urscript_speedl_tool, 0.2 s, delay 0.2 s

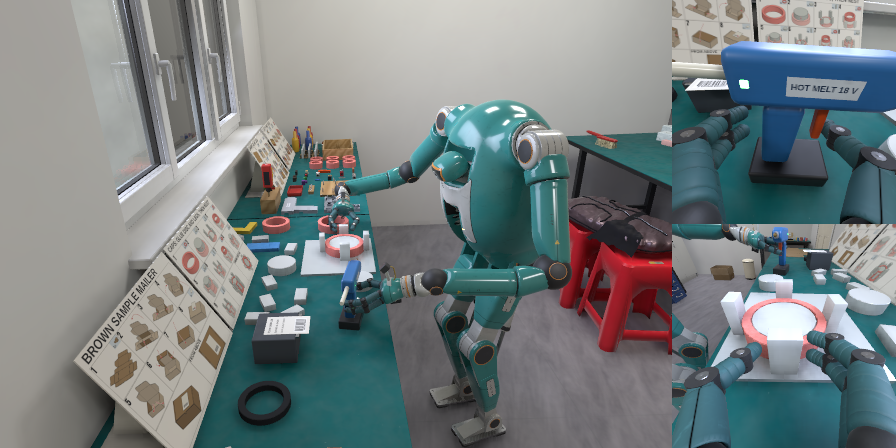R 2 700 1627, 0 35 -94, -100 -7 -2, 49, tips 0 -33 146, 12 33 147, -12 32 147. L 17 676 1079, -95 27 18, 18 0 98, 77, tips 0 48 145, 12 -47 146, -12 -47 147. Base. Camera 761, -2 39 92, 100 4 0

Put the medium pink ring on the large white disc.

speedl(in_tool([0.073, 0.004, -0.089, 0.00, 0.00, 0.00]), a=5) # right
rq_move(175) # right
set_thumb([0.000, 0.015, -0.010]) # right
set_index([0.000, -0.007, -0.005]) # right
set_middle([0.000, -0.001, -0.005]) # right
speedl(in_tool([0.000, 0.000, 0.000, 0.00, 0.00, 0.00]), a=5) # left
rq_move(104) # left
set_thumb([0.000, 0.000, 0.000]) # left
set_index([0.000, 0.000, 0.000]) # left
set_middle([0.000, 0.000, 0.000]) # left
set_base([0.000, 0.000, 0.00])
